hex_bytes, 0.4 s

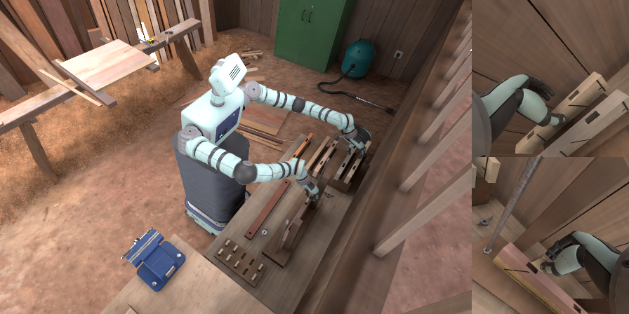R 363 1103 657, 0 100 0, 81 0 -59, 6, tips 12 31 104, 17 49 105, 4 49 105. L 634 1054 884, 10 99 -7, -79 12 60, 40, tips 13 -13 105, 18 -66 105, 3 -66 105. Base. Camera 1286, 0 77 64, 100 0 0

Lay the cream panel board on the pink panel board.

80980280A800800800FFF8008008008008008008008008005D270790A7EA8138187FA800800800800800800800800800800800800
